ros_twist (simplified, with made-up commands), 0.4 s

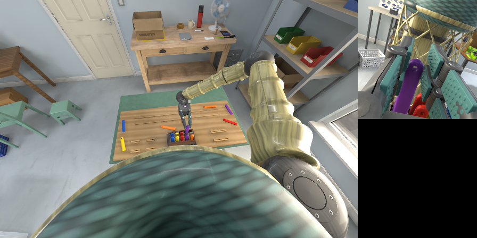R 475 -172 218, -99 12 0, 12 99 4, 21. Base. Head -15 57. Camera 117 -19 856, 53 -14 -83, -26 -97 0

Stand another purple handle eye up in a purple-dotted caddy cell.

twist: {linear: {x: -0.008, y: -0.001, z: -0.132}, angular: {x: 0.00, y: 0.00, z: 0.00}}
gripper: {position: 0.000}
cmd_vel: {linear: {x: 0.000, y: 0.000}, angular: {z: 0.000}}
head: {pan: 0.00, tilt: 0.00}
